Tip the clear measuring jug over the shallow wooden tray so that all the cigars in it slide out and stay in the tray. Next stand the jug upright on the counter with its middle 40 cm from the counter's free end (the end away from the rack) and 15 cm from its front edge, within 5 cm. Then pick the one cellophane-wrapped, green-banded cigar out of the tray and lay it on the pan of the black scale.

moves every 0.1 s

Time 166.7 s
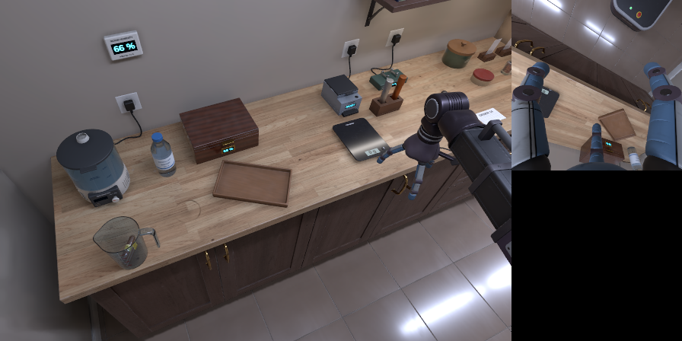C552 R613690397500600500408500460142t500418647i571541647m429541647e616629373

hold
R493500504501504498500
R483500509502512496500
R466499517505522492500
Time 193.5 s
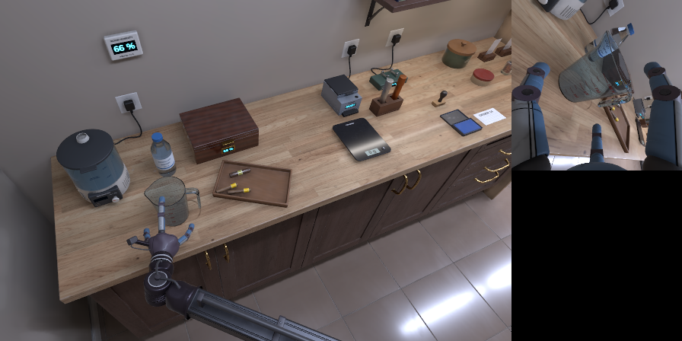C552 R433731380487527596584452524142t500418647i571541647m429541646e464715313

R500481500e500482500
R500473500e500476500
R500466500e500472499
R500466500e501471499
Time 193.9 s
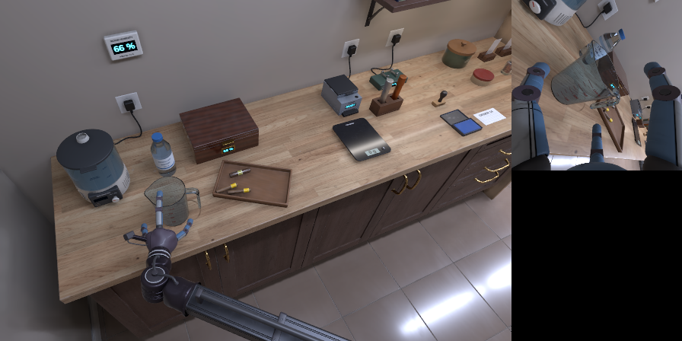C552 R433722380487526596584452524142t500418647i571541647m429541646e464708312

R500466500e501471499
R501468500e501472500
R501468500e501472500
R500469500e500472500
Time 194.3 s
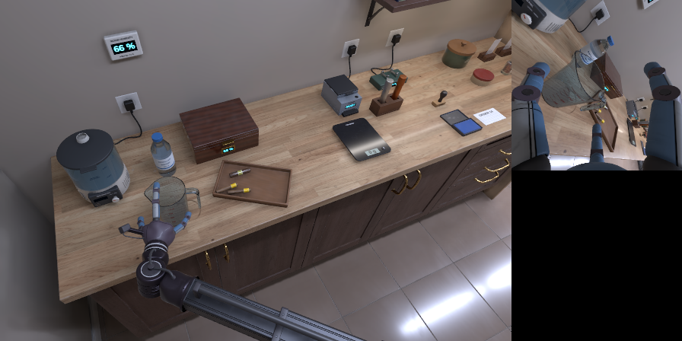C552 R433712380487525596584452524142t500418647i571541647m429541646e464697312

R500469500e500472500
R500469500e500472500
R500470500e500472500
R500474500e500472501
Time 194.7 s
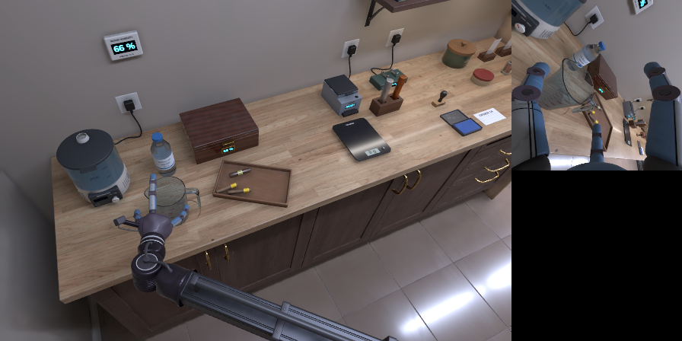C552 R433702380487525596584452524142t500418647i571541647m429541646e464687312

R500481501e500478501
hold
hold
hold
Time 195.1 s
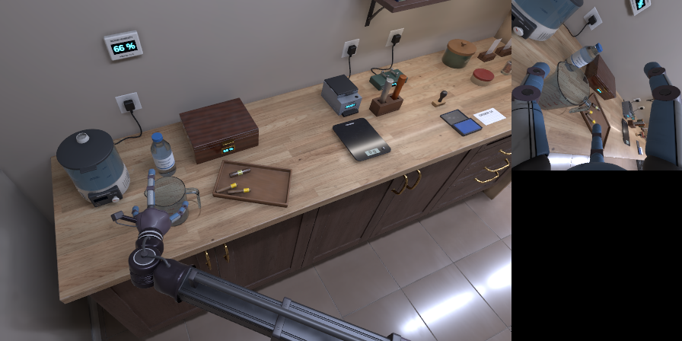C552 R433698380487527596584452524142t500418647i571541647m429541646e464682313

R508500510500501500500t500501500i499500500m501499500
R516500522500503500500t500507500i494497500m506496500
R529500539500506500500t500512500i490494500m511494500
R537500549500508500500t500511500i491495500m510494500
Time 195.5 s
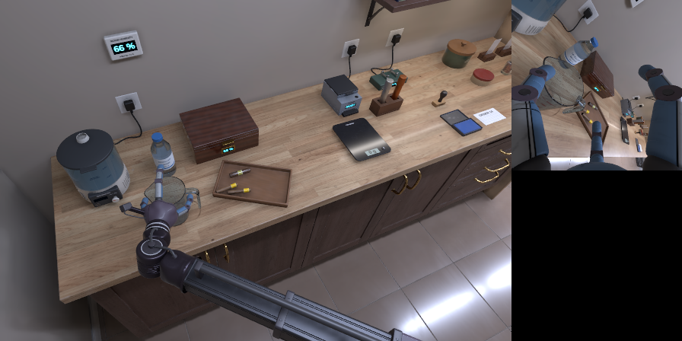C552 R439698388491527596585452521128t500428647i563536647m438536647e466682318

R545500556500509500500t500508500i491495500m510494500
R549500558500509500500t500506500i491495500m510494500
R552501559499509500500t500505500i491495500m510494500
R554504558498509501500t500505500i491495500m510494500
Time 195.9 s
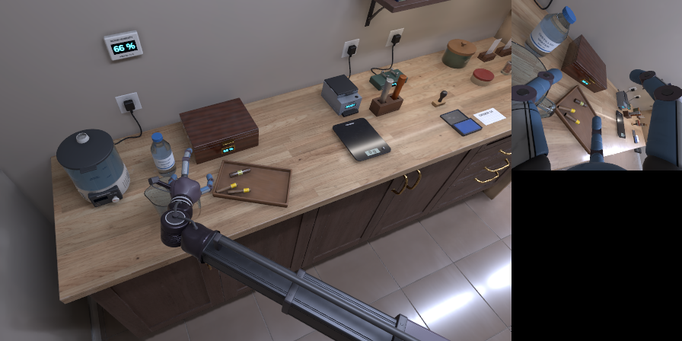C552 R453699405500527596587452513108t500436647i553531647m448530647e475682334

R555509556495509502500t500507500i491495500m510494500
R556514553493509502500t500508500i491495500m510494500
R556521549489509504500t500508500i491494500m504498500
R556528546485508505500t500508500i496498500m504498500
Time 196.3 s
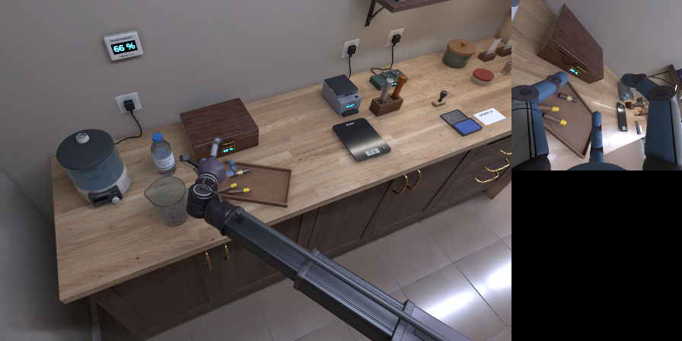C552 R475704426510536593589456507084t500446647i542524647m459524647e487682352

R555536541481507508500t500508500i496497500
R552541535478506511500t500508500
R544544527476505514500t500500499i495497499m505497499
R536543519475503516500t500505499i488494498m511494498
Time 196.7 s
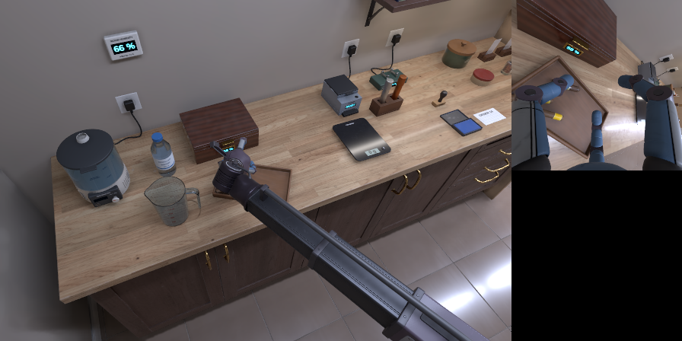C552 R492718437510559580595470510073t500452647i537521647m463521646e502682369

R526540512475502517500t500502500i498499500m501499500
R519535506476500518500t500509499i494497499m505497499
R511530501477499520500t500501500i506503500m495503501
R505524498478498521500i505503500
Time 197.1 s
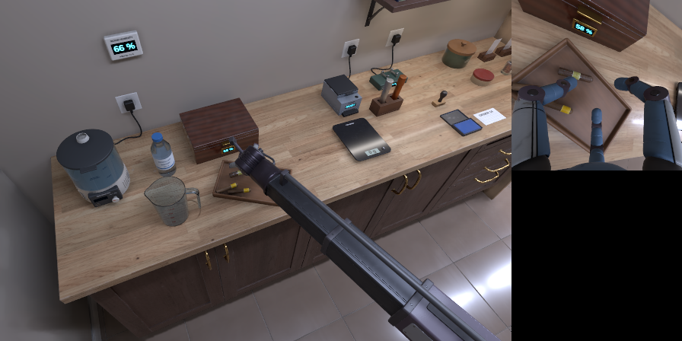C552 R498731438495579561599494515065t500458646i534520646m466520646e516682381

R500518496480498521500m495503501
R497512496482498520500
R495506495486498517500
R495502497490498513500
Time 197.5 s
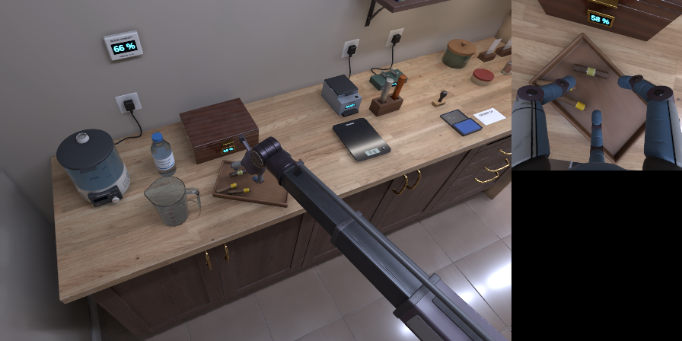C552 R496735437475586544597519516071t500456646i538522646m462522647e526682389

R496500497494499508500
hold
hold
R500500500
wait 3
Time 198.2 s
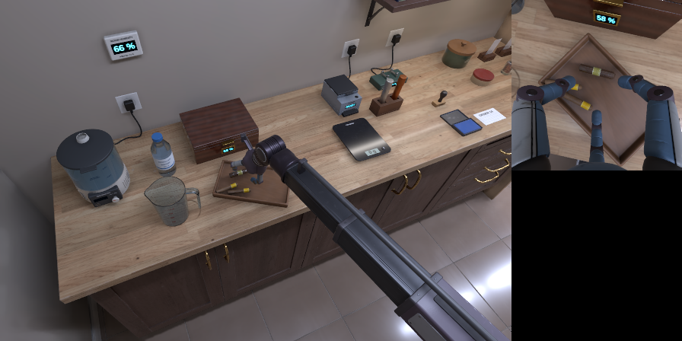C552 R495735436471587540596525516071t500456646i538522646m462522647e528682391

R497502504497497501500t500505500i495497500m505497500
R493504508492494503500t500511500i491494500m510494500
R489507513487490505500t500512500i490494500m511494500
R486507516482487506500t500512500i490494500m511494500
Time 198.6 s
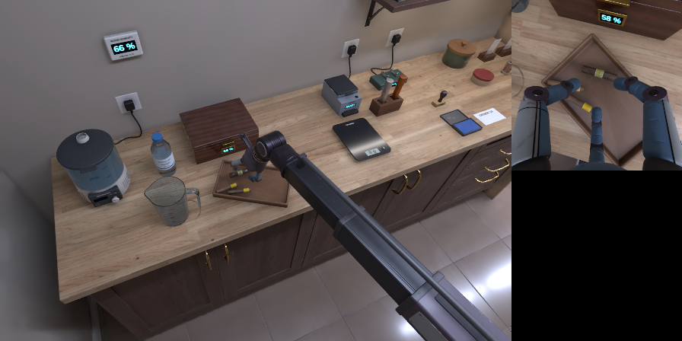C552 R493736438466588532594529519053t500466646i530517646m470517647e528682397

R485504517479485507500t500502500i499499500m502499500
R486500517478484507500t500505499i494496498m507496498
R489497516479484507500t500502500i498499500m502499500
R492494515480485507500t500504500i497499500m503498500
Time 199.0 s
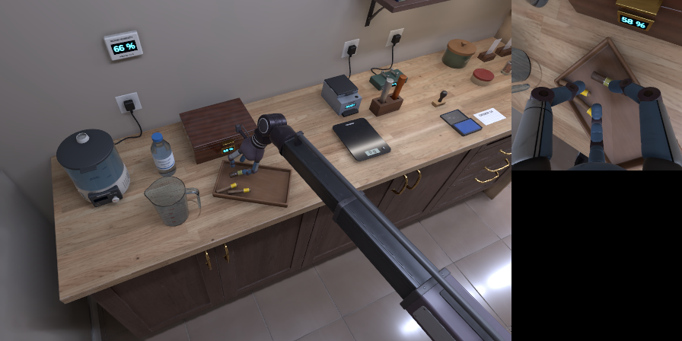C552 R488737442456590504587541527039t500473646i524514646m477513646e528682419

R495493512484487505500i498499501
R497493510488490504500t500502499i497498499m504498498
R499495505493494502500t500508497i489494496m511493495
Rt500500501i499500500m501500500
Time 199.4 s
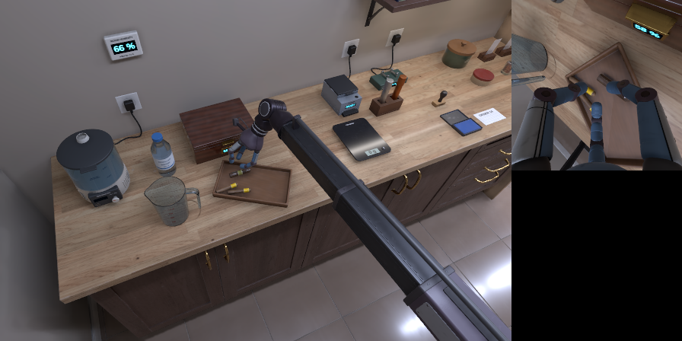C552 R487735445452586484581550530029t500477645i520511645m482511644e528682434

Rt500504500i495497499m504497499
R500500500t500497502i504502503m495503503
Ri503502502
Rt500497501
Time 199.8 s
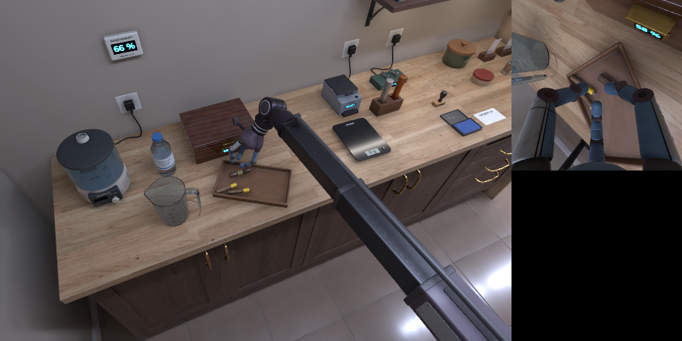C552 R487735446452586483581551530030t500477646i520512646m481511646e529682435

R500502500
R500508500e501509500
R500518500e500517500
R500527500e499525500
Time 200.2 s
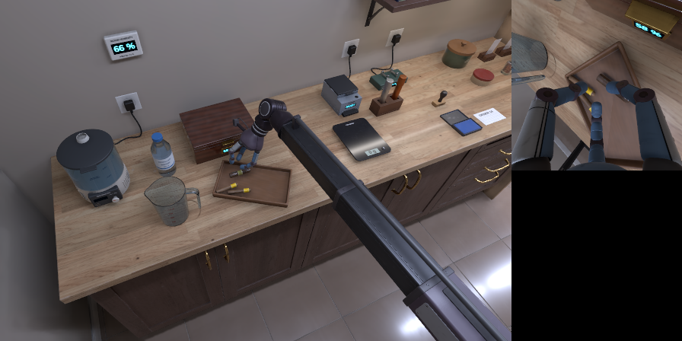C552 R487737445452586483581551530033t500475647i521513647m479512647e529684435

R500533500e498528499
R500534500e497529499
R500532500e499529500
R500526500e502528501
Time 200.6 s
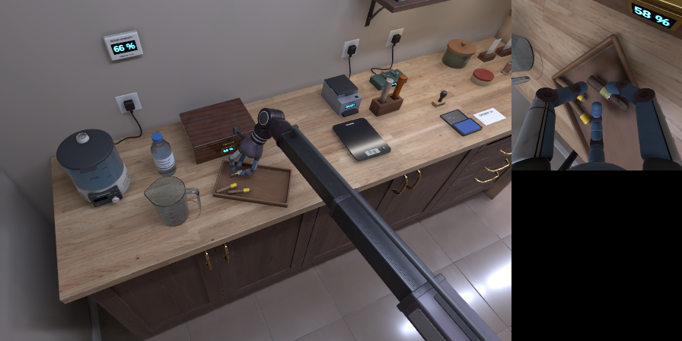C552 R487747445453587483581550531033t500475647i521513647m479512647e528694434

R500517500499500502500e503519501
hold
hold
hold
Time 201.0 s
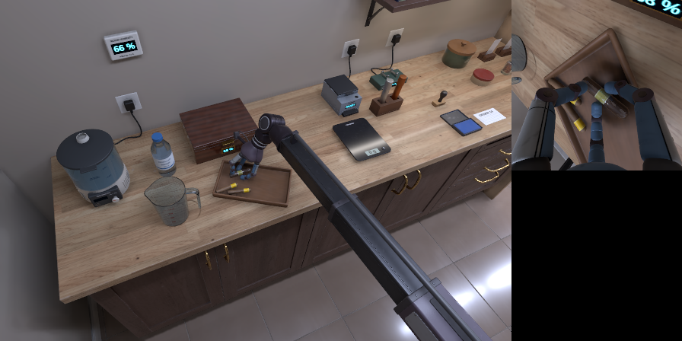C552 R487752445452586482580551530031t500475647i520510646m479512646e529699434

Rt500503500i499501500m502499500
Rt500505500i496499500m504498500
Rt500505500
Rt500500499i496499501m504498500
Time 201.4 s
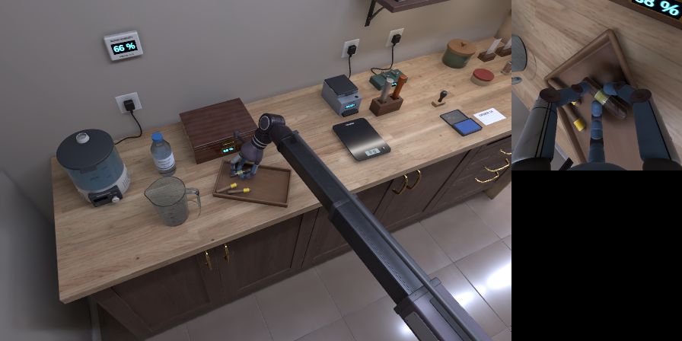C552 R487751445452586482580551530026t500478647i518510647m483510647e529699435

Rt500499499i501501500m504498500
Rm504498500
Rt500504499i495498498m503498498
Rt500506499i493496498m504498498
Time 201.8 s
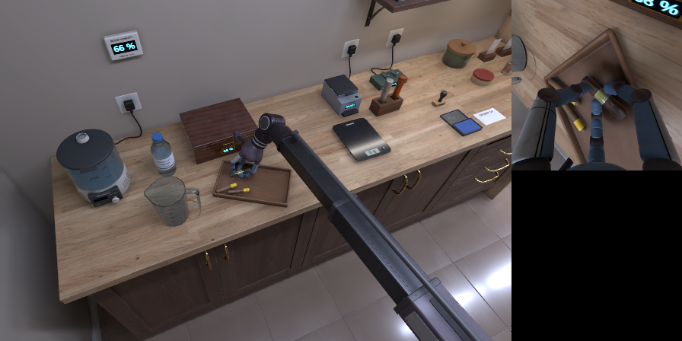C552 R487752445452586482580551530023t500479646i517510647m484508647e529699435

Rt500505499i494497498m503499498
Rm505498498
Ri494497497m506498497
Rt500504499i493497497m507497497
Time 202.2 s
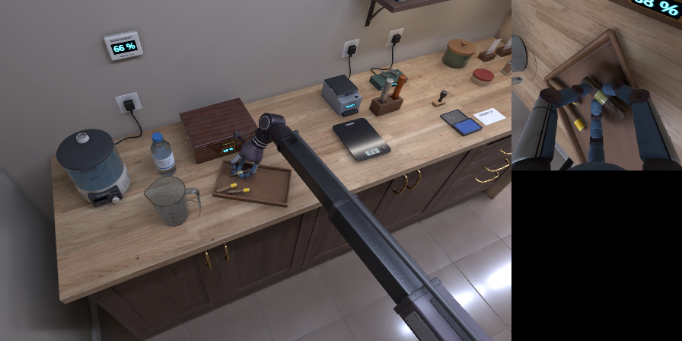C552 R487751445452586482580552530022t500480646i517509646m484508646e529699435

hold
Rm507498497
Ri492498497
R500499501
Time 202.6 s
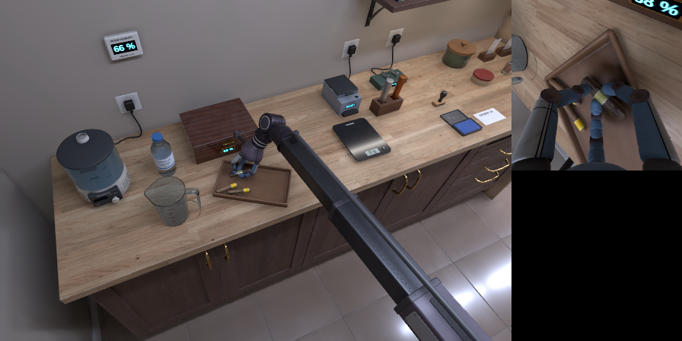C552 R487751445451586482580552530021t500481646i516509646m484508646e529699435

R500492501e499491500
R500483500e499482500
R500475500t500501499i493499497m506500497e500475499
R500473499t500499500i494499498m505501498e499473499
